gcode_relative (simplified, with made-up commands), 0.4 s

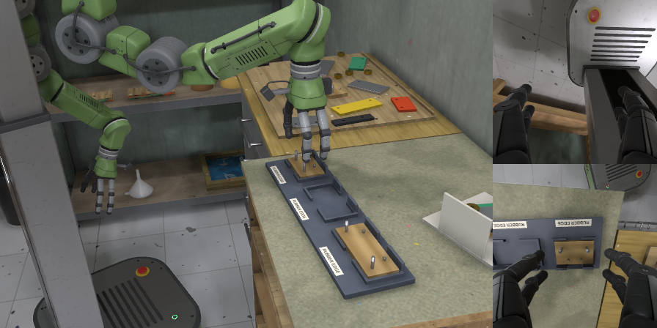R 359 -494 945, 0 0 -100, 31 95 0, 90, tips 18 -53 147, 18 53 147, -18 53 147, -18 -53 147. L 59 189 552, -42 0 -91, 0 -100 0, 126, tips 18 74 147, 18 -74 147, -18 -74 147, -18 74 147. Base. Camera -245 -1261 1465, 44 74 -50, 84 -54 -5

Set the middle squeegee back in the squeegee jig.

T1 G91 G1 X10.2 Y9.7 Z1.0 A0.0 B0.0 C0.0 S111.4
T1 M100 (thumb) 0.0 -11.1 0.0
T1 M100 (index) 0.0 10.8 0.1
T1 M100 (middle) 0.0 11.0 0.1
T1 M100 (ring) 0.0 -11.7 0.0
